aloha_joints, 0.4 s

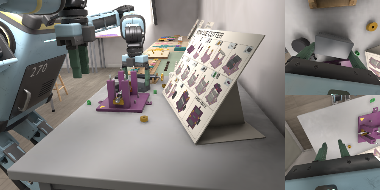R joints 147 58 -92 131 113 -96 75, 369 -233 187, 0 0 -100, 1 100 0, 37. L joints 138 44 -113 124 94 -74 -35, 426 181 41, 0 0 -100, 93 -37 0, 103. Torso joints 336. Base. Camera 631 -763 311, -18 93 -33, 98 17 -4
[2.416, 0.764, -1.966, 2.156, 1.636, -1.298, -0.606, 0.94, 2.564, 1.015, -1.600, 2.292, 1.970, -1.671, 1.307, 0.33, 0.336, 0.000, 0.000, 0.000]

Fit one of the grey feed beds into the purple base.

[2.483, 0.771, -1.941, 2.155, 1.716, -1.336, -0.628, 0.83, 2.564, 1.015, -1.600, 2.293, 1.969, -1.670, 1.307, 0.33, 0.336, 0.000, 0.000, 0.000]
